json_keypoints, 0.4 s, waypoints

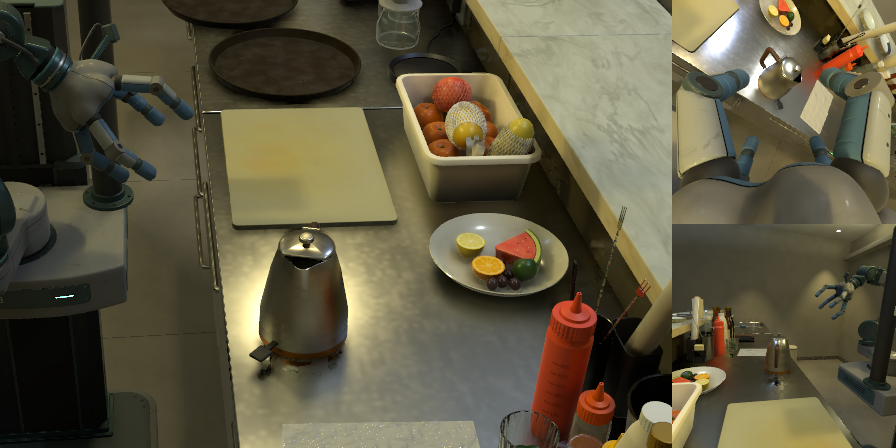R 234 244 344, 5 75 -66, 99 -11 -4, 122, tips 0 -70 157, 72 0 158, 0 72 158, -72 0 158. Camera 1668 256 1169, -82 15 -56, 15 99 5
{"arm": {"points": [228.1, 154.2, 423.2, 163.6, 251.6, 346.8, 305.1, 236.6, 341.0], "thumb": [0.0, -69.5, 157.4], "index": [71.9, 0.0, 157.6], "middle": [0.0, 71.9, 157.6], "ring": [-71.9, 0.0, 157.6]}}

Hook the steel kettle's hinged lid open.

{"arm": {"points": [240.7, 192.9, 419.0, 198.4, 278.7, 329.2, 302.1, 286.3, 350.4], "thumb": [0.0, -49.4, 157.4], "index": [52.8, 0.0, 157.5], "middle": [0.0, 52.8, 157.5], "ring": [-52.8, 0.0, 157.5]}}
